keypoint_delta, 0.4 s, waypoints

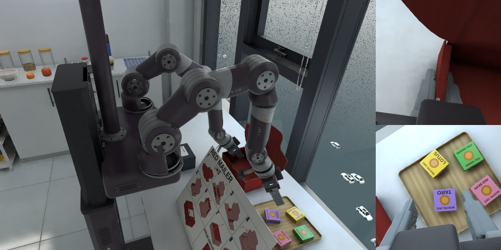R 336 705 653, 48 88 -2, -4 0 -100, 68. L 274 810 1011, 60 77 21, 34 0 -94, 13. Base. Camera 838, 0 53 85, 100 -1 0

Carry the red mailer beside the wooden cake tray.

R494550499505502488486503490 L500504500507500481493500521 B500500500
